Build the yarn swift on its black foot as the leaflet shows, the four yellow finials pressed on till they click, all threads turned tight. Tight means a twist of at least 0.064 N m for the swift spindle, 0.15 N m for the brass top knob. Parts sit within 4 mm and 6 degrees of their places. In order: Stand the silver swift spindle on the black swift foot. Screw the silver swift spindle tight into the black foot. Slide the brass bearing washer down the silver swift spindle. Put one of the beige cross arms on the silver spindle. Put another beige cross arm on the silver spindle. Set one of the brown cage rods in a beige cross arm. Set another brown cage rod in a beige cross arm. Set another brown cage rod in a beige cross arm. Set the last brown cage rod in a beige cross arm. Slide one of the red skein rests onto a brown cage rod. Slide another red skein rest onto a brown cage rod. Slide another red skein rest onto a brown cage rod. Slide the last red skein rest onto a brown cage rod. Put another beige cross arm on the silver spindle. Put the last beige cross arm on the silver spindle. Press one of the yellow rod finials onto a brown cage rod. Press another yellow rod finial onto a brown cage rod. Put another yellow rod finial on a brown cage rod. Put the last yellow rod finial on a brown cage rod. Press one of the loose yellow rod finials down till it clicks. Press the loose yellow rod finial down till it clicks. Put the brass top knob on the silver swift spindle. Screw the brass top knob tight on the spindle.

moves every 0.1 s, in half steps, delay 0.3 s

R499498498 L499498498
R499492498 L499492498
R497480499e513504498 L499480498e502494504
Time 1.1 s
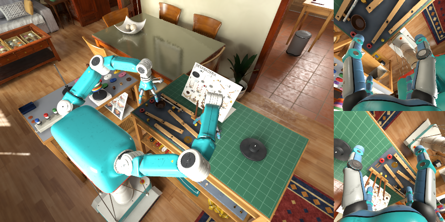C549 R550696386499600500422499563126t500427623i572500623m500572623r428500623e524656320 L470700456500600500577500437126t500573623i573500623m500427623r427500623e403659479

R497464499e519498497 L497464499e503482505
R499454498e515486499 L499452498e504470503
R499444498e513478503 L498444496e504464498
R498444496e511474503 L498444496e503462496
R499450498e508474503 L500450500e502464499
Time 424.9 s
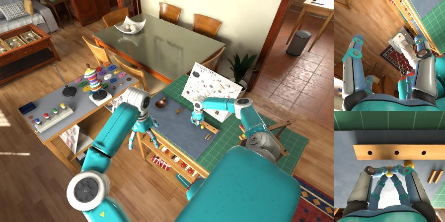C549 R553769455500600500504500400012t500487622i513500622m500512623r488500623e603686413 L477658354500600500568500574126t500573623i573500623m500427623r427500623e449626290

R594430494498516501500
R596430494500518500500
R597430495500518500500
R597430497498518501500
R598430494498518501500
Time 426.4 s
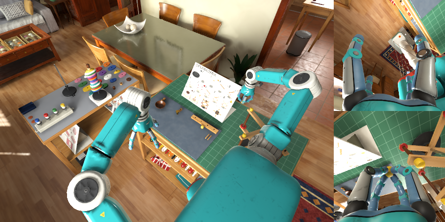C549 R624711453500600500459500409012t500487622i513500622m500512623r488500623e642626389 L477658354500600500568500574126t500573623i573500623m500427623r427500623e449626290

R509498500499502498500
hold
R499502498500500500500
B499500500
B493500500
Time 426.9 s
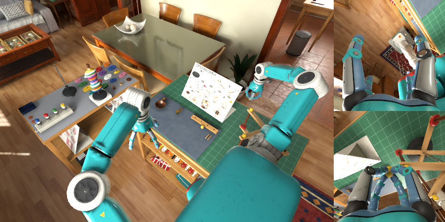C549 R631706453500600500455500411012t500487622i513500622m500512623r488500623e643625388 L477658354500600500568500574126t500573623i573500623m500427623r427500623e449626290

R502502499 B482500500
B469500500
B458500499
B449500499
B443500499
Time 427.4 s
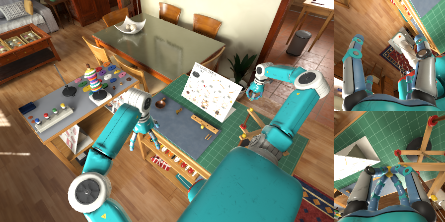C549 R632706451500600500455500411012t500487622i513500622m500512623r488500623e646624385 L479658352500600500567500574126t500573623i573500623m500427623r427500623e452626287

B439500499
B438500499
B441500499
B447500499
B455501499
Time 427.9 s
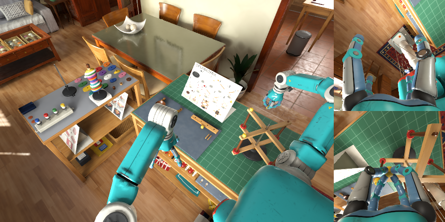C549 R654706432500600500455500411012t500487622i513500622m500512623r488500623e666625366 L501658332500600500567500574126t500573623i573500623m500427623r427500623e473626268

B467501499
B479501499
hold
hold
hold
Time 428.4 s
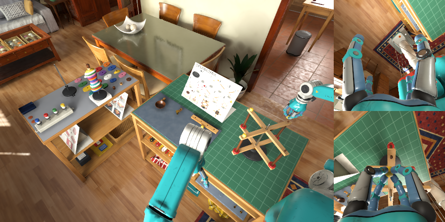C549 R674706414500600500455500411012t500487622i513500622m500512623r488500623e686625349 L521658314499600501568500574126t500573623i573500623m500427623r427500623e493626251

Ri472500481m500471477
hold
hold
hold
hold
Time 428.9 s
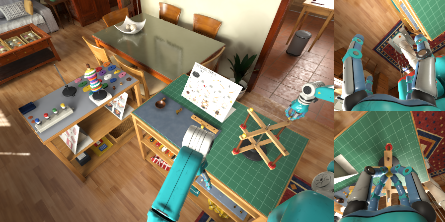C549 R675706413500600500455500411012t500487622i513500622m500512623r488500623e688625347 L522658314500600500568500574126t500573623i573500623m500427623r427500623e494626250

hold
hold
R497522499 B500500500
R493538499
R495530498
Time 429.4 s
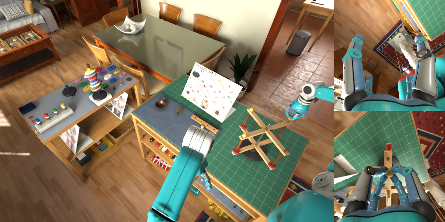C549 R675706413500600500455500411012t500487622i513500622m500512623r488500623e688625347 L522658314500600500568500574126t500573623i573500623m500427623r427500623e494626250

hold
hold
hold
hold
R509504504
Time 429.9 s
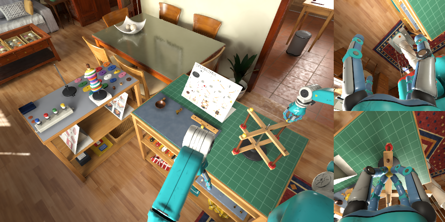C549 R674711413500600500455500411012t500487622i513500622m500512623r488500623e687627349 L522658314500600500568500574126t500573623i573500623m500427623r427500623e494626250

R515506508
R518506509499500503500
R517506507
R511508503
R504508500
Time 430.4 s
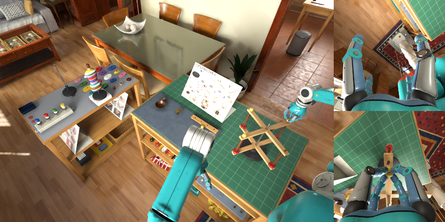C549 R676711414500600500455500411012t500487622i513500622m500512623r488500623e688627349 L522658314500600500568500574126t500573623i573500623m500427623r427500623e494626250

R502508499
R500508500
R500510500
R500508500
R501508497
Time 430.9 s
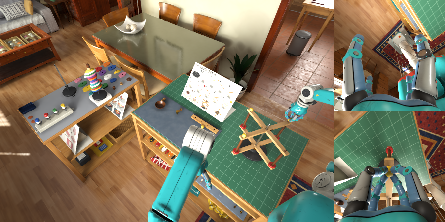C549 R678713415499600500455499411012t500487622i513500622m500512623r488500623e688629350 L522658314500600500568500574126t500573623i573500623m500427623r427500623e494626250

R501508497
hold
R500504500
hold
hold
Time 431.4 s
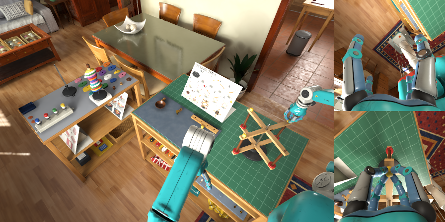C549 R678715415499600500455499411012t500487622i513500622m500512623r488500623e688630351 L522658314500600500568500574126t500573623i573500623m500427623r427500623e494626250

hold
Rt500510495i485500492m500483490r516500491
Rt500499500i499500500m500499500r501500500
Rt500499500i501500500m500501500r499500500
Rt500498500i502500500m500502500r498500500
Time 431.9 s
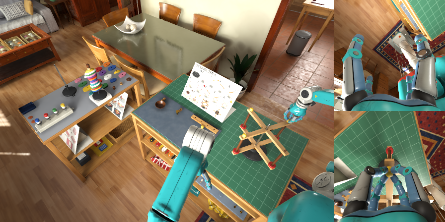C549 R678715415499600500455499411012t500487622i513500622m500512623r488500623e688630351 L522658314500600500568500574126t500573623i573500623m500427623r427500623e494626250

Rt500497499i503500499m500503499r497500499
Rt500492499i508500499m500508499r491500499
Rt500492500i509500500m500510500r490500500
hold
Rm500504501
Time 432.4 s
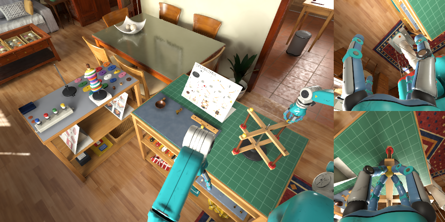C549 R678715415499600500455499411018t500484623i516500623m500515623r485500623e688630351 L522658314500600500568500574126t500573623i573500623m500427623r427500623e494626250

Rr499500500
R502488499
R502466499
R501452497
R501452497
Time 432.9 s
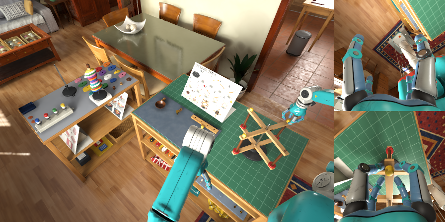C549 R678715415499600500455499411035t500476623i524500623m500525623r475500623e688630351 L522658314500600500568500574126t500573623i573500623m500427623r427500623e494626250

R502466499
R503484501
hold
hold
Rt500499501i501500501m500501500r499500500
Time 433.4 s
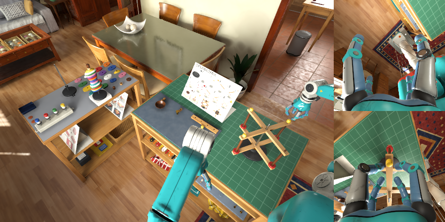C549 R678704415499600500455500411035t500476623i525500623m500525623r475500623e688625348 L522658314500600501568500574126t500573623i573500623m500427623r427500623e494626250

Rt500492503i511500503m500507502r490500503
Rt500477505i535500503m500522504r467500503
Rt500463502i556500494m500537502r446500495
Rt500463498i557500484m500540498r443500484
Rr459500482
Rt500487496m500515496
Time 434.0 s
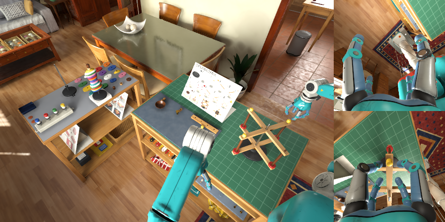C549 R678704415499600500455499411064t500460628i546500627m500538627r456500627e688625348 L522658314500600500568500574126t500573623i573500623m500427623r427500623e494626250

Ri509500493r491500493
Rm500502499
R496500497t500504499m500496499r498500498
R477488498500490500500t500513500m500488500
R456474498500480500500
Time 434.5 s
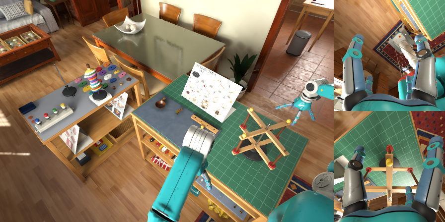C549 R678704415499600500455499411126t500428623i595500610m500572624r406500610e688625348 L522658314500600500568500574126t500573623i573500623m500427623r427500623e494626250

R448470500500478500500t500510500m500490500
R454476499502482499500t500506499m500490499
R475488499500490500500t500505500m500490500
R495496498t500505500m500489500
Rt500506500m500488500
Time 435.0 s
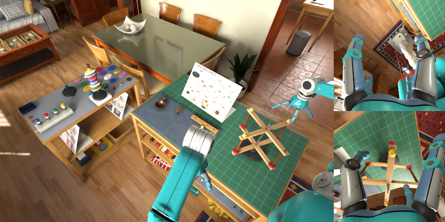C549 R670699415499600500465499406106t500441623i597500608m500560624r404500608e687625348 L522658314500600500568500574126t500573623i573500623m500427623r427500623e494626250

Rt500507500m500489500
Rt500508500m500489500
Rt500508500m500488500 B503500500
Rt500507500m500488500 B512500500
Rt500509500m500487500 B525500500
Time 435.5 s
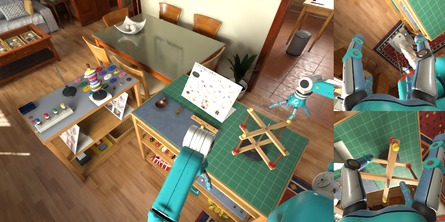C549 R667697414499600500470499405080t500450623i597500608m500544623r404500608e687625348 L522658314500600500568500574126t500573623i573500623m500427623r427500623e494626250

Rt500512500m500494500 B537500499
Rt500512500m500494500 B547500499
Rt500512500 B555500498
Rt500504499i499500501m500490497r500500501 B559500498
Rt500502500i499500500m500498500 B559500497
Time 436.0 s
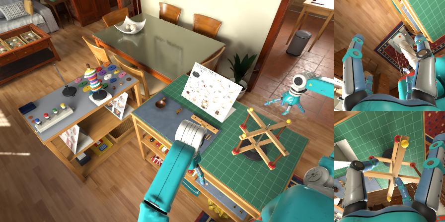C549 R657697423499600500470499405048t500466623i597500608m500527624r404500608e675625359 L512658322500600501568500574126t500573623i573500623m500427623r427500623e482626260

Rt500505499m500494498 B556499497
Rt500512496i498500502m500487494r504500503 B549499496
Rt500501500i502500498m500501500r501500500 B538499499
Rt500498501i502500498m500507502r499500499 B525499502
Ri503500497
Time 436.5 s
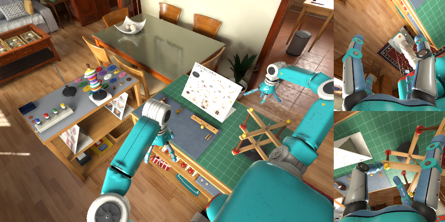C549 R637697442499600499469499405034t500474623i594500610m500521623r404500608e657625375 L491658342500600500568500573126t500573623i573500623m500427623r427500623e464626278

Ri503500497
Ri502500498m500502501
hold
hold
Ri502500498
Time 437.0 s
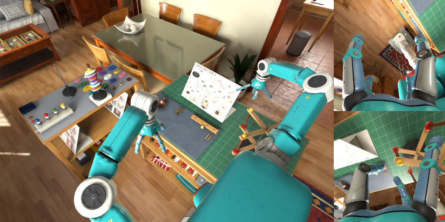C549 R630697449499600500469499405033t500477623i593500611m500523623r404500608e649625382 L484658349500600501568500573126t500573623i573500623m500427623r427500623e455626286

Ri502500498
Ri502500498
hold
hold
R484516499500492500500
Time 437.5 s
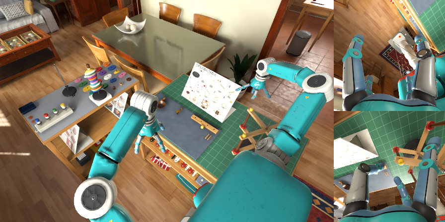C549 R629697449499600499469499405034t500476623i591500613m500524623r404500608e649625382 L484658349500600500568500573126t500573623i573500623m500427623r427500623e455626285

R468534499500484500500
R450552499500474500500
R436562499500468500500
R424572501502464499500
R420578501502460499500
